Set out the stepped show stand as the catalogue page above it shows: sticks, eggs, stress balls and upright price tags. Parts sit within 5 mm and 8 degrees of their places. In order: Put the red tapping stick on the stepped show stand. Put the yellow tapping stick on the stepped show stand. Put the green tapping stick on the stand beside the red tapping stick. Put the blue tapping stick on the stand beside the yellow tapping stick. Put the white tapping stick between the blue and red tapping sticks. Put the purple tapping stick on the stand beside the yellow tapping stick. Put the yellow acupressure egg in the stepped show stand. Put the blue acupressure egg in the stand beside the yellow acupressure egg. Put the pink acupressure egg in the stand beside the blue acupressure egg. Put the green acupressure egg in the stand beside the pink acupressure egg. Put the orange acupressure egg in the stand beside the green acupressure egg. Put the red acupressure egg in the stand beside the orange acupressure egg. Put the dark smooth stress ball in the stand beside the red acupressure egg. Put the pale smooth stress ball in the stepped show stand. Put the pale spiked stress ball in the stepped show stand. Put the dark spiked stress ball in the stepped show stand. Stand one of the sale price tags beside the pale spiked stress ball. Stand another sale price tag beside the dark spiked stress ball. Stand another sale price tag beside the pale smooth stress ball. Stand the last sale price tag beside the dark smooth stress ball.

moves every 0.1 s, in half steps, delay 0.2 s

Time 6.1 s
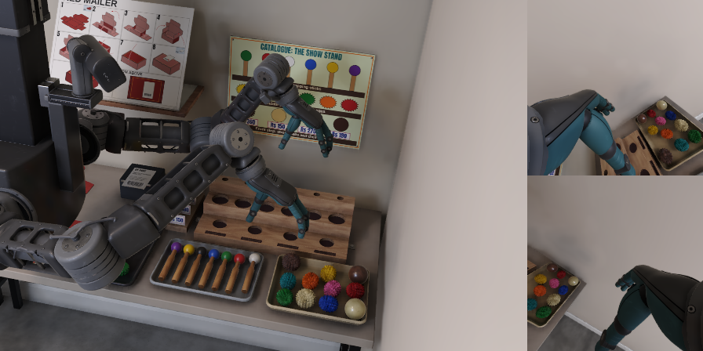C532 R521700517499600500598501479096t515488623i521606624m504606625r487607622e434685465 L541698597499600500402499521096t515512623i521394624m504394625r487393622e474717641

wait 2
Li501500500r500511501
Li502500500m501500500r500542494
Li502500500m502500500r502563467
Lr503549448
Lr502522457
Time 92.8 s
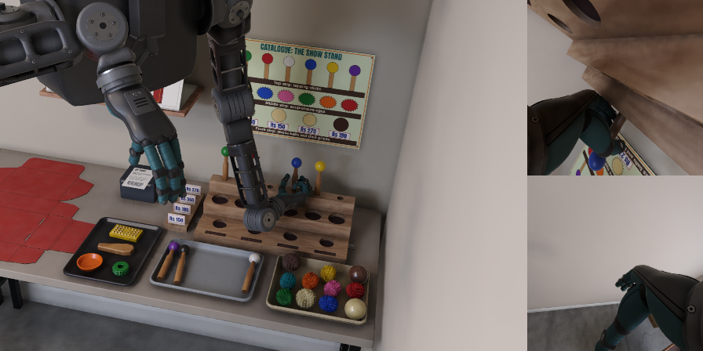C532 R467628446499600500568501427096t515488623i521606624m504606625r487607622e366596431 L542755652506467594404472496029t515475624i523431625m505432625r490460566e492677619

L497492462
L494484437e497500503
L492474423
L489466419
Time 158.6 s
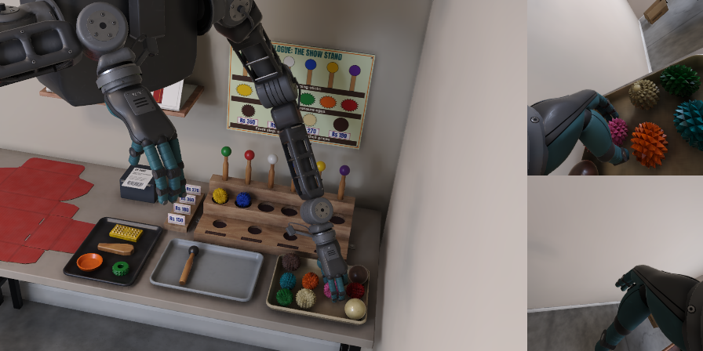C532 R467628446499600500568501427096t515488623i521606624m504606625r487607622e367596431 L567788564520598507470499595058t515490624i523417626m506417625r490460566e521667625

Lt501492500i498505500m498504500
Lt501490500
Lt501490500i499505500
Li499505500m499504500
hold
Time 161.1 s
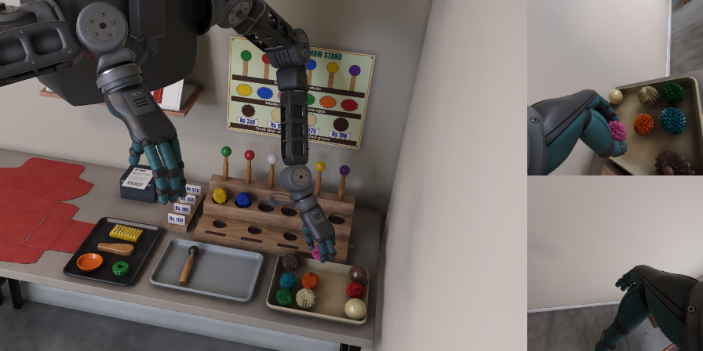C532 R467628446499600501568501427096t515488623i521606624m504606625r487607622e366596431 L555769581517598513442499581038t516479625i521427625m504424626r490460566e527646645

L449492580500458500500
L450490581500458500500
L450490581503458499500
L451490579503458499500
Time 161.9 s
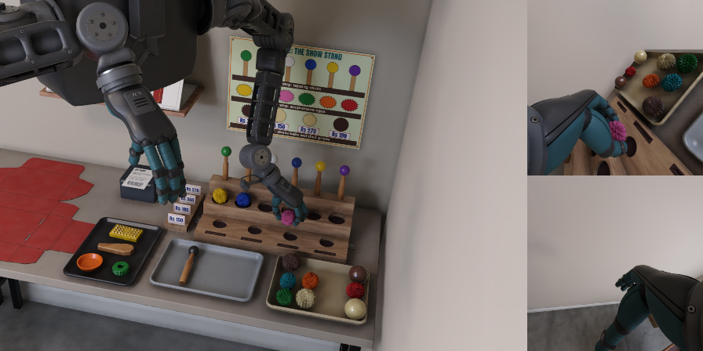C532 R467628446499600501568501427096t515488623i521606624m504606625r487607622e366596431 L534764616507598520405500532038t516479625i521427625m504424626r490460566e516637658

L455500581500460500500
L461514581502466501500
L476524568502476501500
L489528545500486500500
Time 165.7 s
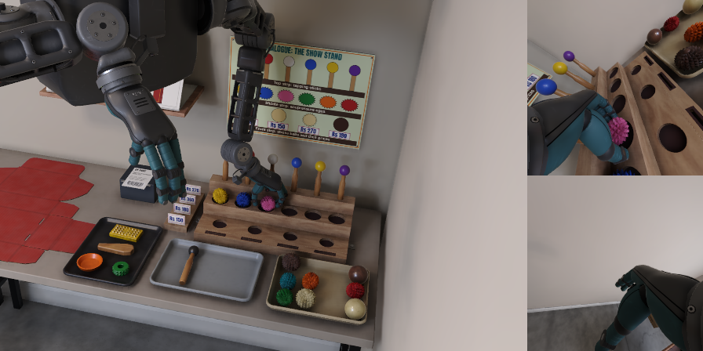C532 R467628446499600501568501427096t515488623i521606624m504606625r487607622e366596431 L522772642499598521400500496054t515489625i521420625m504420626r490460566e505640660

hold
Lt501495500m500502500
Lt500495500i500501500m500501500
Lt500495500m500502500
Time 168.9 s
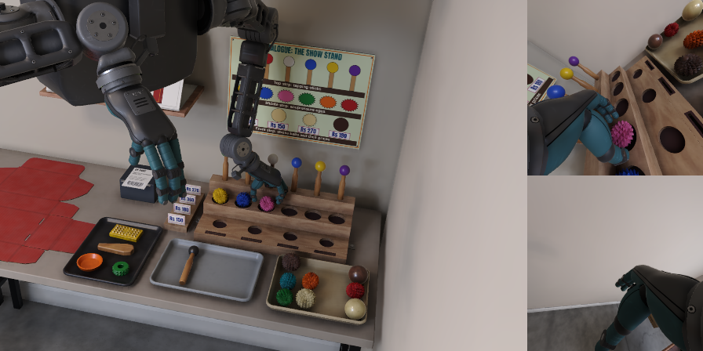C532 R467628446499600501568501427096t515488623i521606624m504606625r487607622e366596431 L521763639499598521400500496058t515490624i523416626m506417626r490460566e509634662

L511494392500482500500
L516504390500478500500
L522508392500478500500
L521510389500476500500
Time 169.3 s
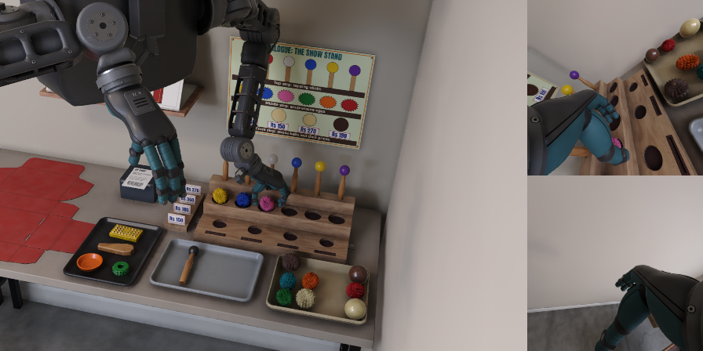C532 R467628446499600500568501427096t515488623i521606624m504606625r487607622e366596431 L522760623497598521401500487058t515490624i523416626m506417626r490460566e508637661

L522510392500476500500e454582450
L522510392500476500500e428588439
L522508392500478500500e410590425
L522508392500478500500e409588407
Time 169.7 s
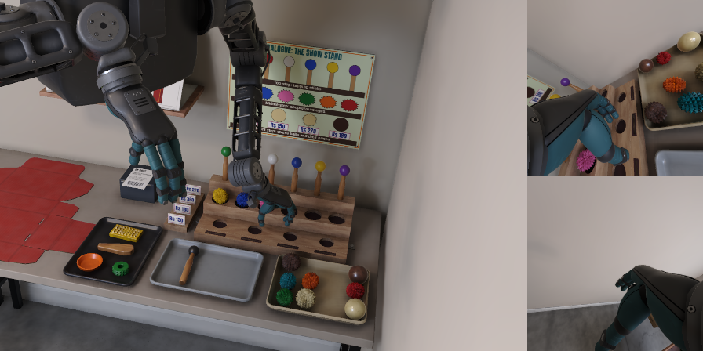C532 R468628446499600500568501427096t515488623i521606624m504606625r487607622e367596431 L527762598493598521405500468058t515490624i523416626m506417626r490460566e497657650

L521508394500476500500e420582390
L521510394500476500500e453570385
L521510394500476500500
L523510395501478498500
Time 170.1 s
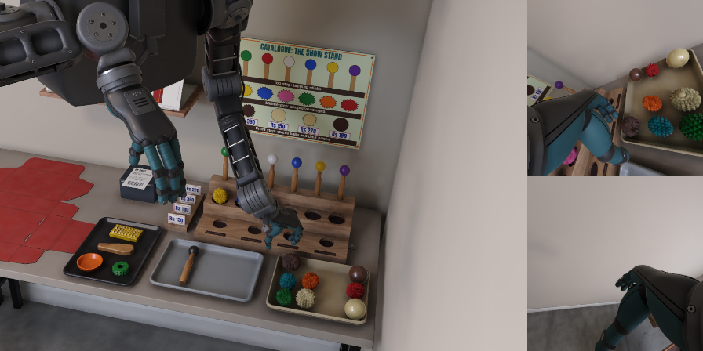C532 R467628446499600500568501427096t515488623i521606624m504606625r487607622e367596431 L530764579490598520411500455058t515490624i523416626m506417626r490460566e484670635

L518518406501480498500
L515528419500484500500
L510530450500488500500
L506526476
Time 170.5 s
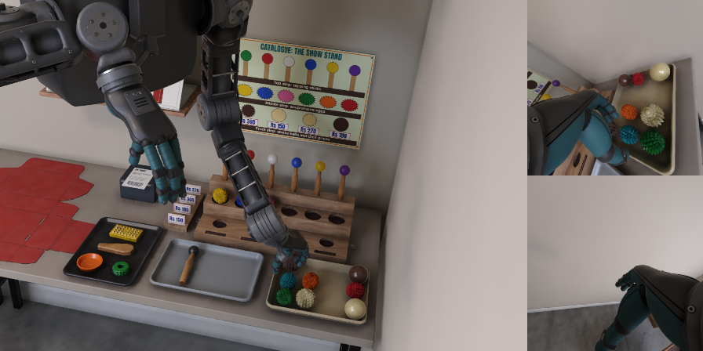C532 R467628446499600500568501427096t515488623i521606624m504606625r487607622e367596431 L534767559487597518418500442058t515490624i523416626m506417626r490460566e483680612

L500518496
hold
hold
hold
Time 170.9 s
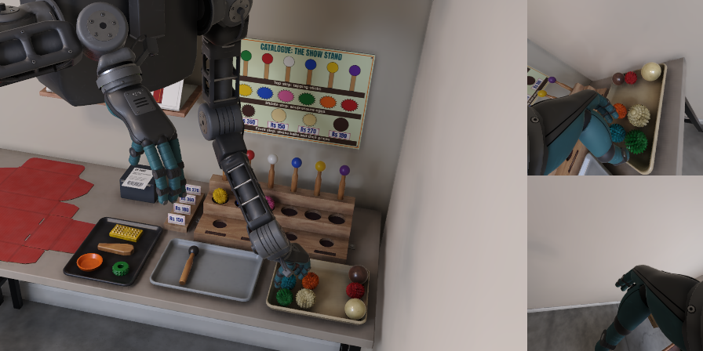C532 R467628446499600500568501427096t515488623i521606624m504606625r487607622e367596431 L535772554487597518421500439058t515490624i523416626m506417626r490460566e485682602

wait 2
L500510500
L499522497
L496540494
L494552493
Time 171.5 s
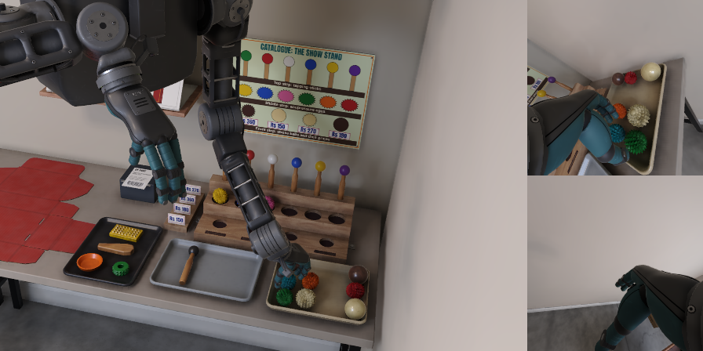C532 R467628446499600501568501427096t515488623i521606624m504606625r487607622e367596431 L535773554487597518421500439058t515490624i523416626m506417626r490460566e486682601

L495550496
L500538500
L506522502
L507514505
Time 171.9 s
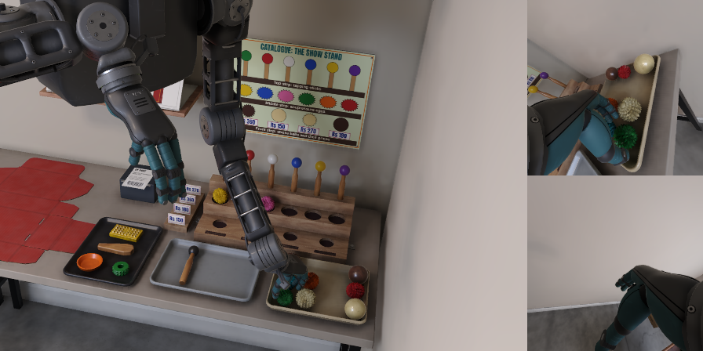C532 R467628446499600500568501427096t515488623i521606624m504606625r487607622e367596431 L534782553487597518421500439058t515490624i523416626m506417626r490460566e487682596

L507510505
L505512504
L502512501
L500510500
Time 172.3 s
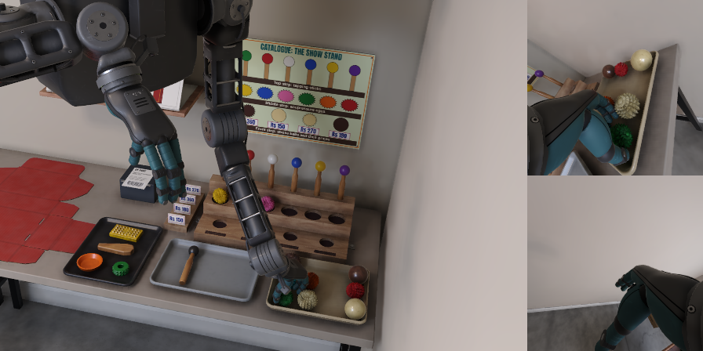C532 R467628446499600500568501427096t515488623i521606624m504606625r487607622e367596431 L535785554487597518421500439058t515490624i523416626m506417626r490460566e488682594

L500506500
hold
hold
hold
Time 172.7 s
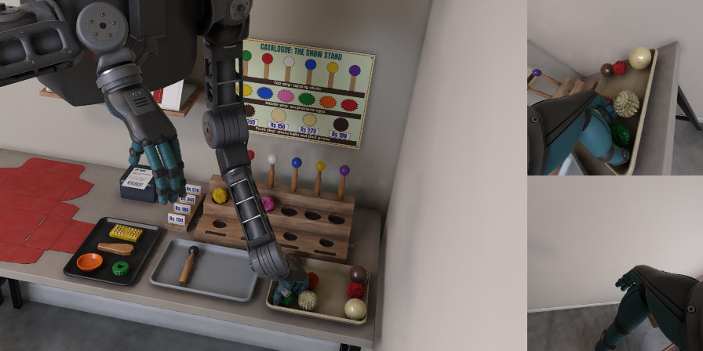C532 R467628446499600500568501427096t515488623i521606624m504606625r487607622e367596431 L536787554487597518421500439058t515490624i523416626m506417626r490460566e489682592

Lt501492500i498504500m498503500
hold
Lt501492500i499504500m498503500
Lt501493500i499504500m499503500
Li500504500m499503500
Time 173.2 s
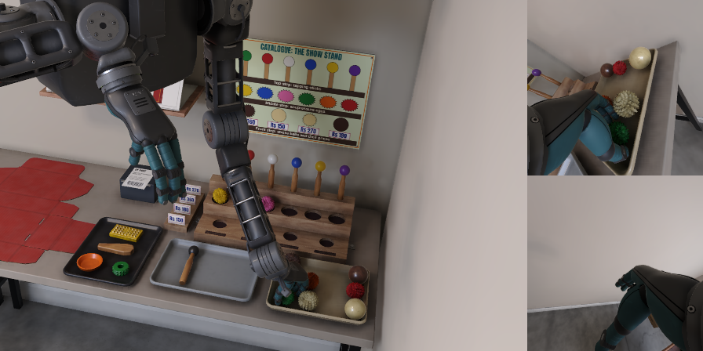C532 R467628446499600500568501427096t515488623i521606624m504606625r487607622e367596431 L536787554487597518421500439049t516483624i522420626m505419626r490460566e489682592

Lt500497500i500504500m500503500
Lt500497500i500504500m500503500
Lt500496500i500504500
Li499504500
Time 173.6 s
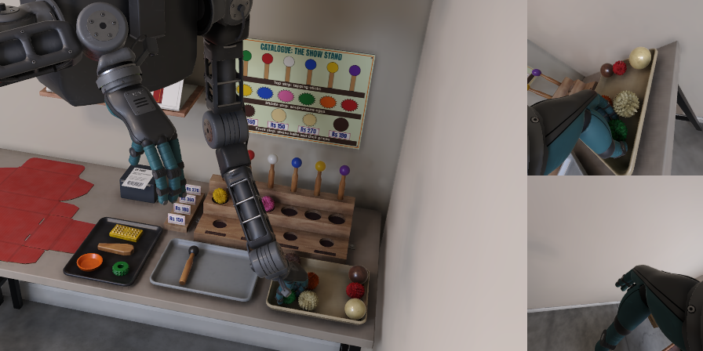C532 R467628446499600501568501427096t515488623i521606624m504606625r487607622e367596431 L536787554487597518421500439041t517479625i521425626m504422626r490460566e489682592

Lt500495499i499504499
Li499504499
Li500504499
hold
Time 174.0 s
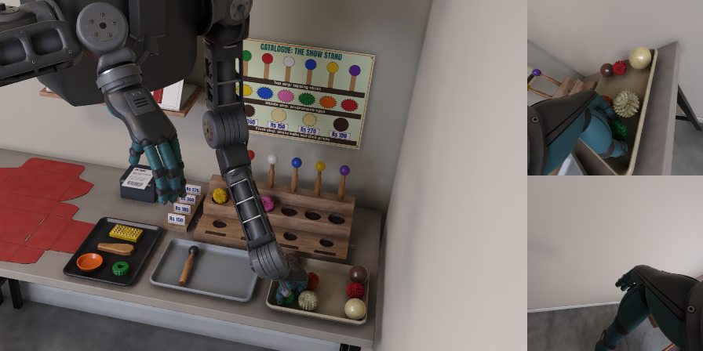C532 R467628446499600501568501427096t515488623i521606624m504606625r487607622e367596431 L536787554487597518421500439040t517479625i521426626m504422626r490460566e489682592

L500492500
L500480500e501500518
L500472500
L501468503
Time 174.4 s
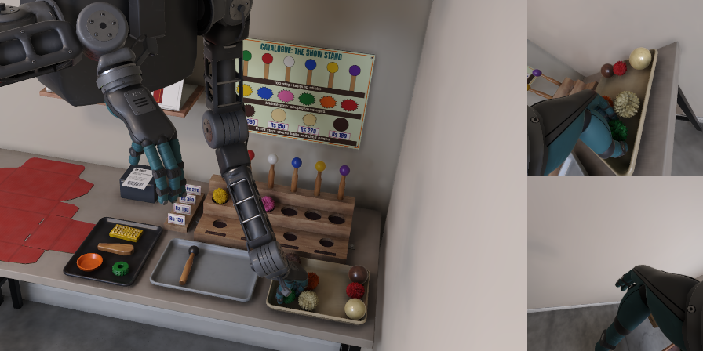C532 R467628446499600500568501427096t515488623i521606624m504606625r487607622e367596431 L536786554487598518421500439040t517479625i521427625m504422626r490460566e489682594

L500474500
hold
hold
hold
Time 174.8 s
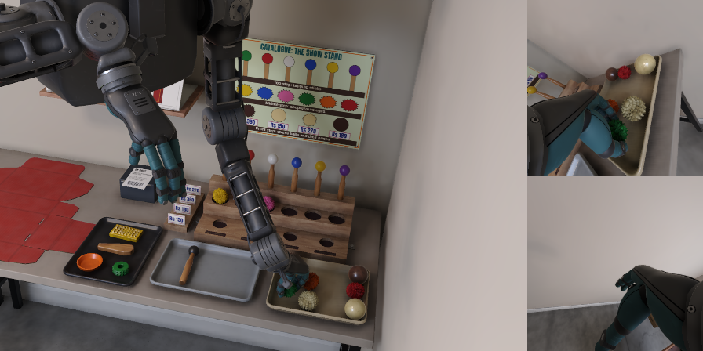C532 R467628446499600501568501427096t515488623i521606624m504606625r487607622e367596431 L536781554487598518421500439040t517479625i521427625m504422626r490460566e488682597

L499488502
L498474506
L499456523500504500500
L501446544500510500500
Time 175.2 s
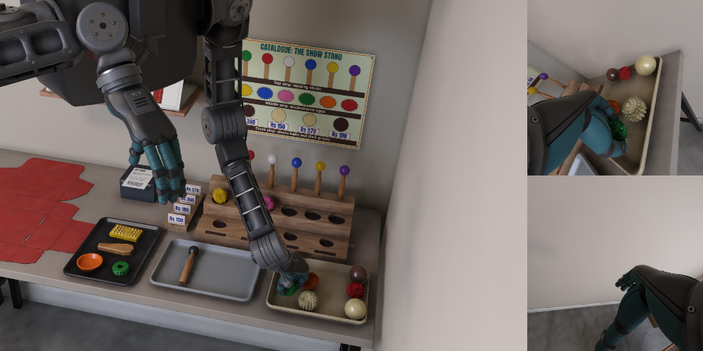C532 R467628446499600500568501427096t515488623i521606624m504606625r487607622e367596431 L536779554487597518421500439040t517479625i521427625m504422626r490460566e488682598

L502452577500518500500
L503468597500522500500e481470607
L502482609500524500500e459464598
L503486610500524500500e451458590
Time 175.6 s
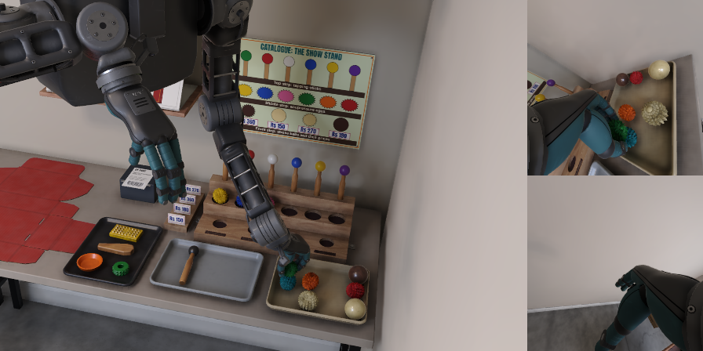C532 R467628446499600501568501427096t515488623i521606624m504606625r487607622e366596431 L536770565488598519416500446040t517479625i521427625m504422626r490460566e484680611

L503488612500524500500e467452593
L506486613501526498500
L504486613501526498500
L503488610500524500500
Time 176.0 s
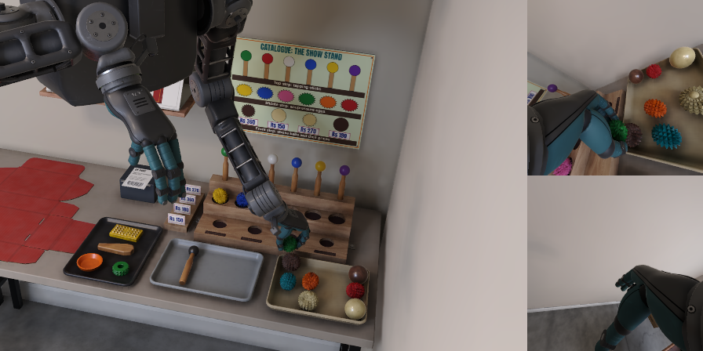C532 R467628446499600501568501427096t515488623i521606624m504606625r487607622e366596431 L537767587491598520408500461040t517479625i521427625m504422626r490460566e477672631

L503488610500524500500
L505486611500524500500
L503488612500524500500
L504494608500524500500
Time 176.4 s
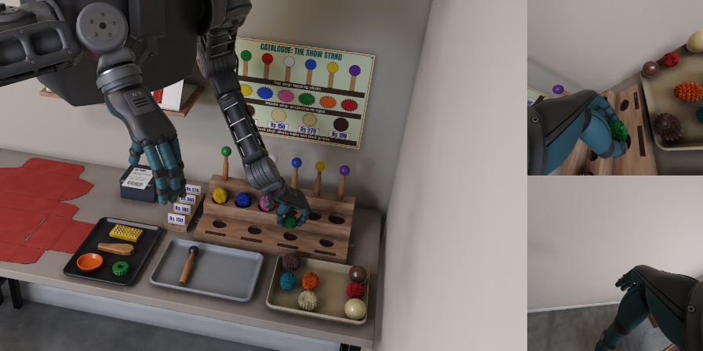C532 R467628446499600501568501427096t515488623i521606624m504606625r487607622e366596431 L538764610495598521402500478040t517479625i521427625m504422626r490460566e479658649

L504508599500520500500
L505522585500514500500
L504526556
L504524532500502500500
